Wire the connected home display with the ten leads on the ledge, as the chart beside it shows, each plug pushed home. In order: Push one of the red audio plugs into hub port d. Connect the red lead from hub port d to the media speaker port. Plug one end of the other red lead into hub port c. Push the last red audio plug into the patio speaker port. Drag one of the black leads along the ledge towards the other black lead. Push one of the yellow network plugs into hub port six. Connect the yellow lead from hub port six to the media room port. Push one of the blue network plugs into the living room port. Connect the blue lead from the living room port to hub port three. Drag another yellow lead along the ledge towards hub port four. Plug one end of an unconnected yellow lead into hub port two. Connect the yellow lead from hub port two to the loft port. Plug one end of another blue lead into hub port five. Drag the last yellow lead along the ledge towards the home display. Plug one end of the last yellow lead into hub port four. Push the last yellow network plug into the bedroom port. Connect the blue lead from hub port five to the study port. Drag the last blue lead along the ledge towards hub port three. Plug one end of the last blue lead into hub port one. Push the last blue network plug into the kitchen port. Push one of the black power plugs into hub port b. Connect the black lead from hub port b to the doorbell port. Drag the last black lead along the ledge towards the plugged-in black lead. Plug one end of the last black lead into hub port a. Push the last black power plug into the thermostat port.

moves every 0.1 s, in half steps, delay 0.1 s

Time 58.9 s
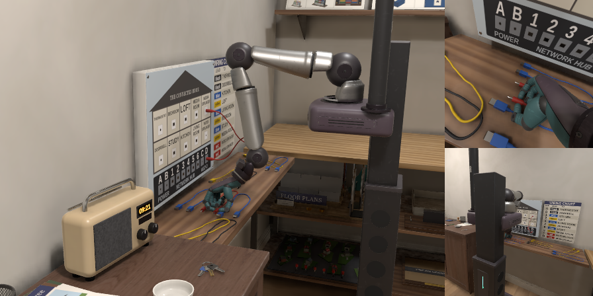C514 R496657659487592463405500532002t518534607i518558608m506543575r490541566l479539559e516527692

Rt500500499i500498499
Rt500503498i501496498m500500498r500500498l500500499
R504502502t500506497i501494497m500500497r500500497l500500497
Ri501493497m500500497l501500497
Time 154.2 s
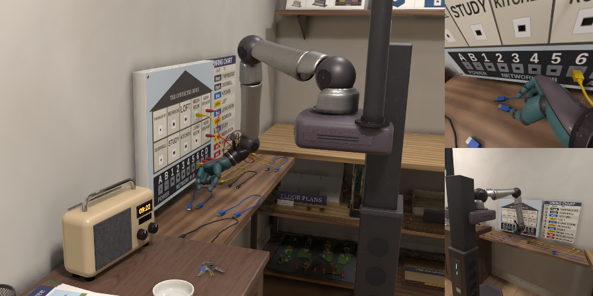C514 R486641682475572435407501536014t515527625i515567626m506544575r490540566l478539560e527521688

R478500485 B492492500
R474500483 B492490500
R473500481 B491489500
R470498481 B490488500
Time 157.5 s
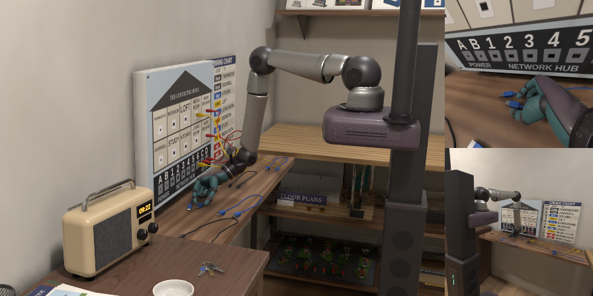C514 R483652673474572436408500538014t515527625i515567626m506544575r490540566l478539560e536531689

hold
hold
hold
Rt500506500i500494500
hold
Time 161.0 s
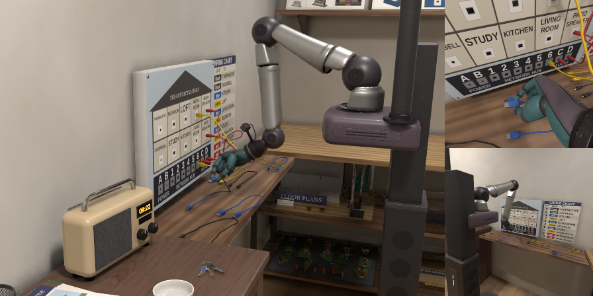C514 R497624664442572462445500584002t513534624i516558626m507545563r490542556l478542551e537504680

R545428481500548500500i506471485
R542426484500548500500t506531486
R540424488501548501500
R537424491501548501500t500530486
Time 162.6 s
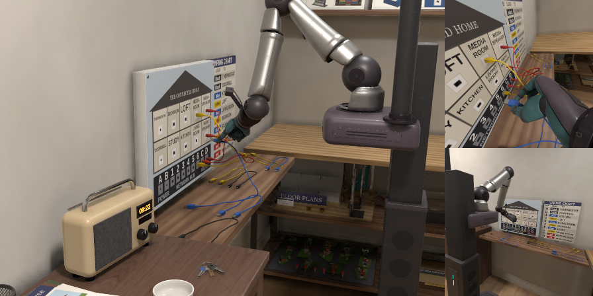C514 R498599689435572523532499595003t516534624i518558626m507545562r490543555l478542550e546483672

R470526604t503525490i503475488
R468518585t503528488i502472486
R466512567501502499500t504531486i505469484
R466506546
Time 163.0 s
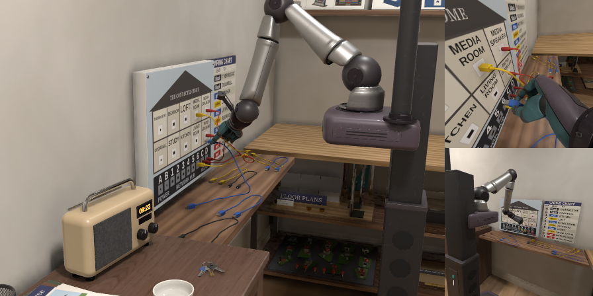C514 R492604707436572525533497594002t514534624i516557626m507545563r490543555l478542550e546487678

R469502528t504528489i505472487
R479500513t503520493i503480492m500500499
Rt502515495i502484494
R499498501
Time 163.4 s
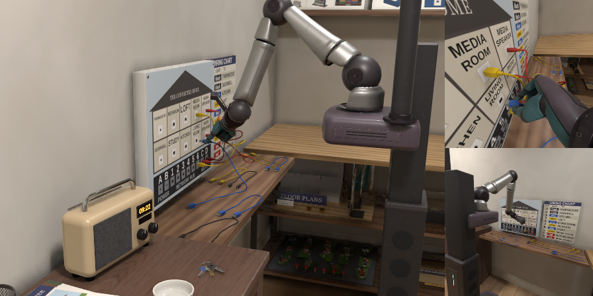C514 R488604709436572526534497594003t514534624i516558626m507545562r490543555l478542550e545489679

hold
Rm500500501
hold
hold
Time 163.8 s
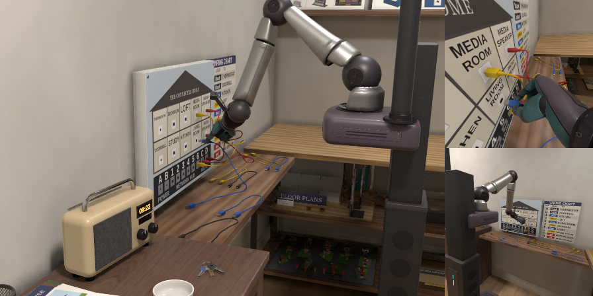C514 R488604709436572526534497594003t514534624i516558626m507545563r490543555l478542550e545489679

hold
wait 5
R499498501499504499500
R494498502496508498500t502513496i502486495
R490498504495510497500t502512497
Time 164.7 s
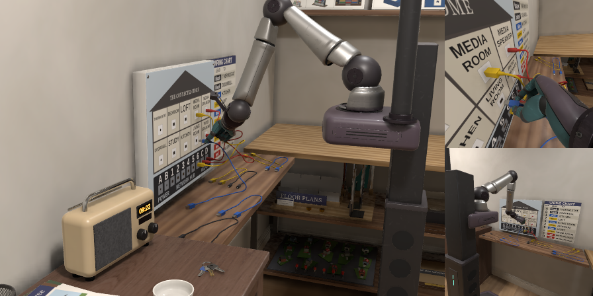C514 R488604709436573526535497594003t514534624i516558626m507545563r490543555l478542550e545489678

R490498504493510498500i502487496
R490498504495508497500t502512497i502488496
R493498504t502512497
R493498504t502511497
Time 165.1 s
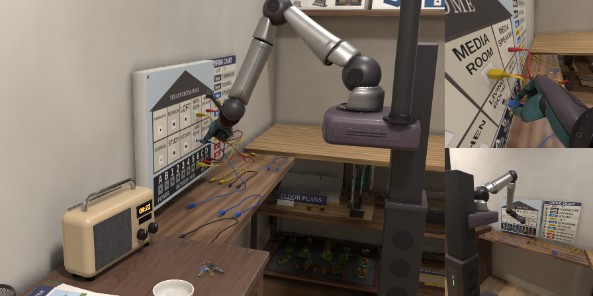C514 R486604710439574527540500592004t514533625i516558626m507545563r490543555l478542550e545488678

R494498502i502489496
R491498502t501511497
R493498504
R494498502
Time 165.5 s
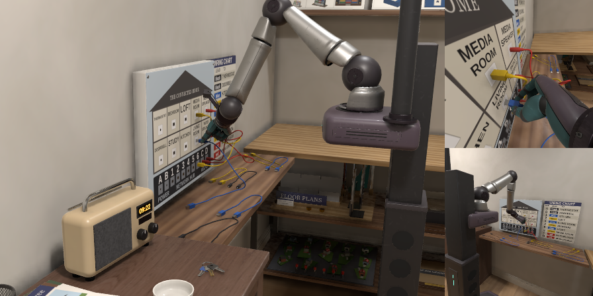C514 R485604711439575527540500592004t514533625i516558626m507545563r490543555l478542550e545489678

Rt502513496i502487496l500500501
Rt502514496i502485495
Rt503516495i503483494
Rt503518494i503481493
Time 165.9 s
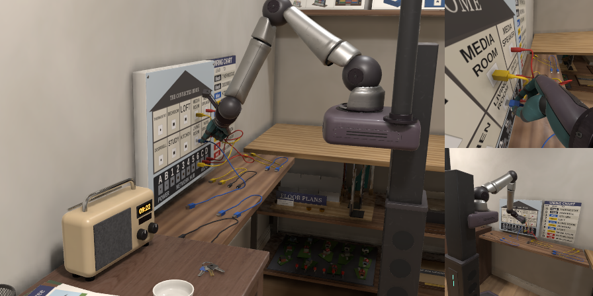C514 R484604711440575527540500592003t514534624i516558626m507545563r490543556l478542551e545489678

Rt503519493i504480492
R496498501t503520493i504479492
R494500502
R491498502
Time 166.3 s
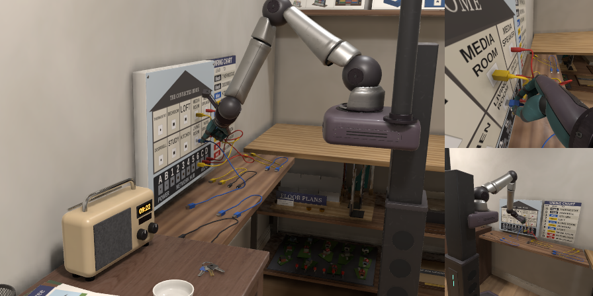C514 R484604711440575527540500592002t514535624i520558627m507545563r490543556l478542551e545489678

R491498502
hold
hold
hold
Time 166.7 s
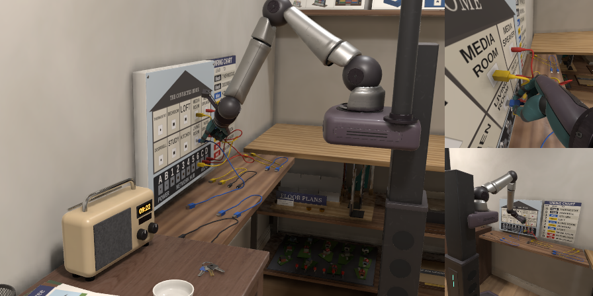C514 R484604711440575527541500591001t513536624i522559627m507545563r490543556l478542551e545489678

R492498497501510501500t505526489i500470485
R490498495501518501500t505529487i500467483
R486498494501518501500t506529487
R488500495t508529487
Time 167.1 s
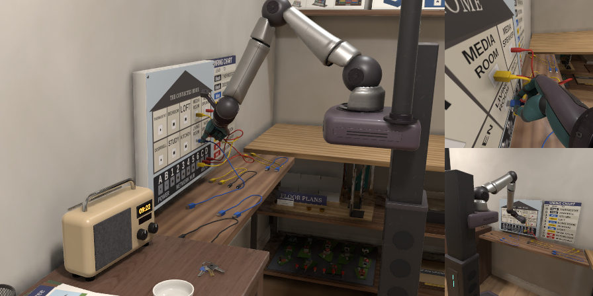C514 R483604711442575532547500588000t509537623i517559626m507545563r490543556l478542551e543490677

R485500498
R480500499i506466482
R477500499
R477502499
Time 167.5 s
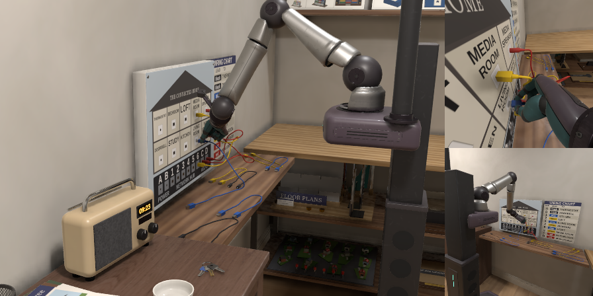C514 R482604711442575533549499587000t509538623i516559627m507545563r490543556l478542551e542491677

R480500499
hold
hold
R485500498
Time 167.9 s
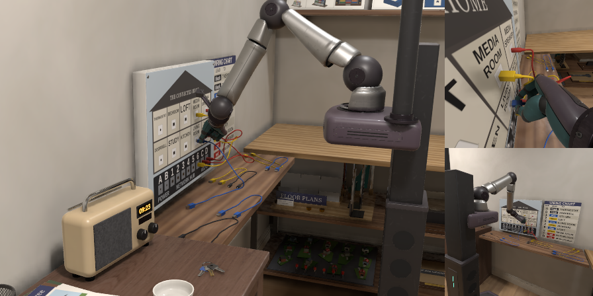C514 R481604711443575533550499587000t508538622i515560627m507545563r490543556l478542551e542492677

R489500497500500503500
R490500495
R492500497
R489500497500498500500
R486500499
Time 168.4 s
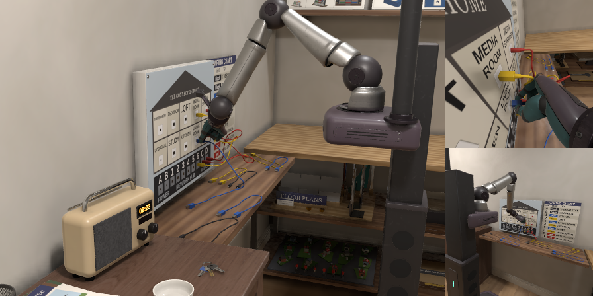C514 R482603711443575534550500586000t508538622i515560627m507545563r490543556l478542551e542491677

R483500499
R480500499
R479500500
R477502502
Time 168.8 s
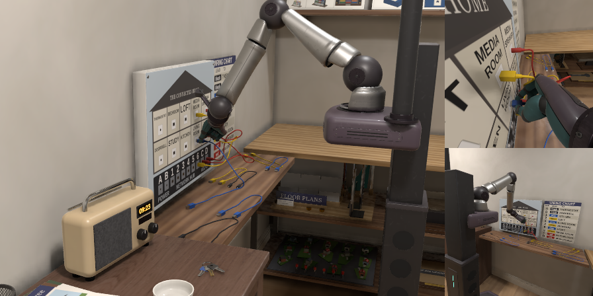C514 R481603711443575534550499586000t507538622i515560627m507545563r490543556l478542551e542492677

R477502502
hold
hold
hold
hold
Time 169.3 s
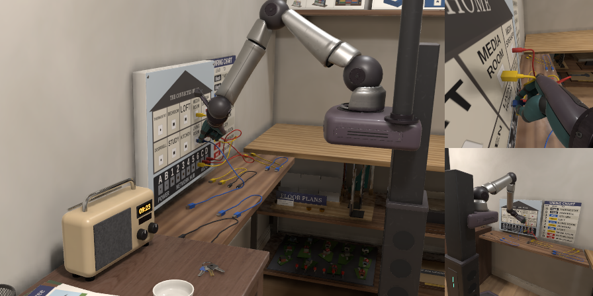C514 R481603711443575534551499586000t506539622i515560627m507545563r490543556l478542551e542492677

R486498499500500503500
R487496498
R485494498
R480496499
R480498499501498501500
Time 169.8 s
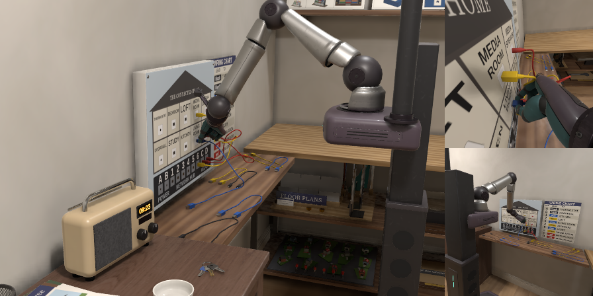C514 R481603711443575534551500586000t507539622i515560627m507545563r490543556l478542551e542492677

R483502499
R489504497
R495506497
R492506500
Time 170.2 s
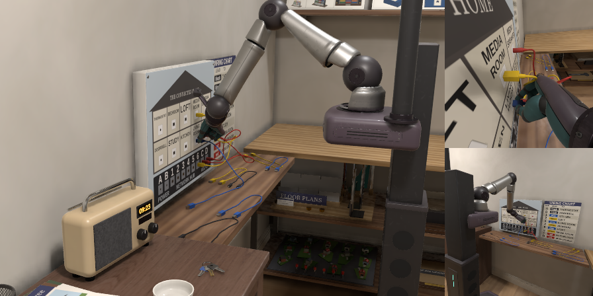C514 R480603711443575535552499586000t507539622i515560627m507545563r490543556l478542551e541492676

R486506502
R483504502
R480500502
hold
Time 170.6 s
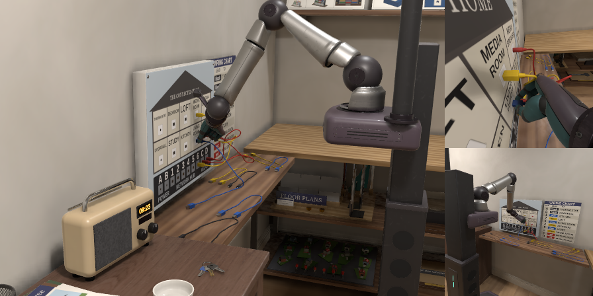C514 R480603711443575535552499586000t507539622i515560627m507545563r490543556l478542551e541493676

hold
R482500500
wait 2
R492500500
R497500497i507465483
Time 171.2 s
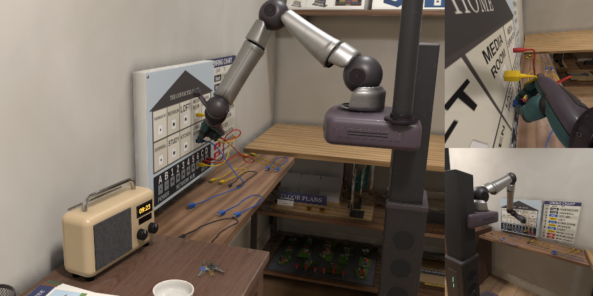C514 R480603712444575535552499586000t506539622i515560627m507545563r490543556l478542551e541492676

R500500497t510518494i505474489m500500502r500499502l500499501
Rt509502500i502492496m500497505r500498506l501498505
Rt508490502i500504499m500499507r500499506
Rt508489502i500506499m499499509r500498508
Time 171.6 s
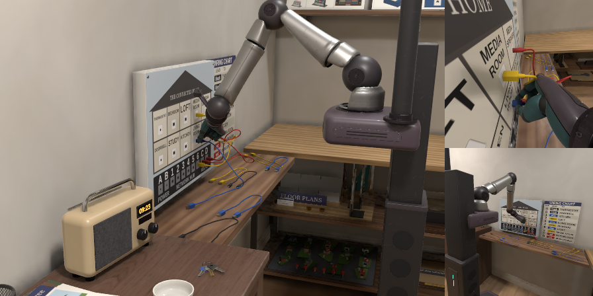C514 R480603711443575534551500586001t509537623i516561626m507544566r490542559l478540554e541492676

Rt505489501i499506499r500499505l500500502
Ri499505499r500499503l500500502
Rt504492501m500500501r500500501
Rr500500501l500500502
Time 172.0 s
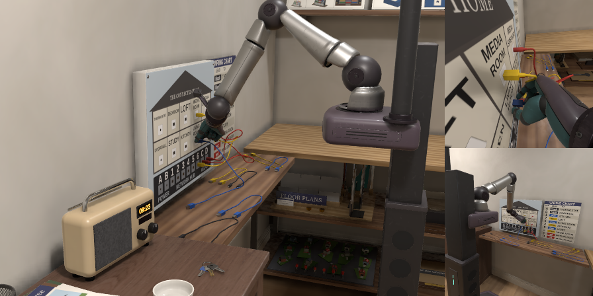C514 R480603711443575534551500586012t513529623i515568625m506544574r490540565l478540557e541492676

hold
Rt505495502i500500501
Rt505495502i500499501l501499501
hold
Rt505495501i500498500
Ri500498500
R499494496t506495501i500498500
R505488490
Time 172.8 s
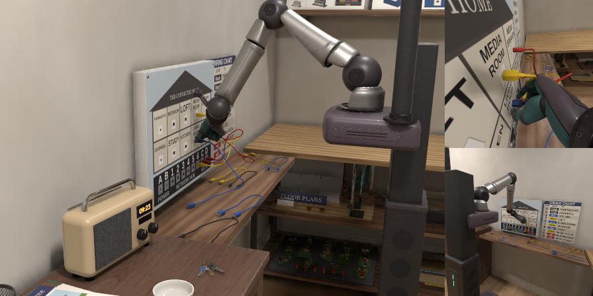C514 R480603711443575534551499586013t514528624i515567626m506543574r490540566l479539559e542492676

R508482476500496500500e509486498
R509482459500490500500
R504492438499482499500t503496500i500500499
R495504419499476496500t498501499
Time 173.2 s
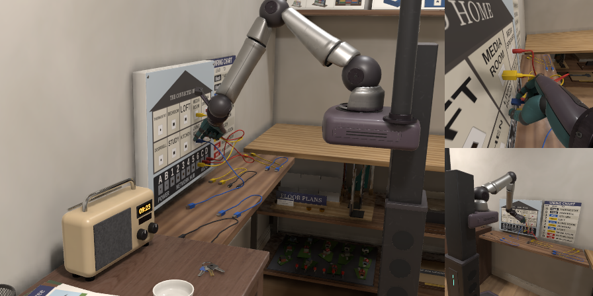C514 R481601707442575532548499588018t520523625i515569626m506543574r490540566l479539559e543489675

R480518400499468496500t496503499
R470530382498462494500i501486498
R460542367496458496500t497502500i501473498
R455552356495454494500i501456498
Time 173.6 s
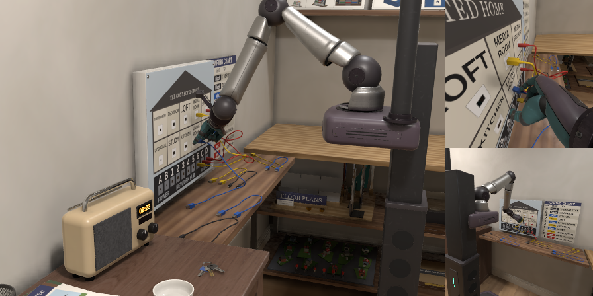C514 R478604693440577522531496595037t516525624i515611621m506544574r490540566l479539559e539490671

R449562347493450495500i502438499
R462560382499454496500t500501500i501490499
R474562395499454496500i499507502
R486566403499454499500i498512504
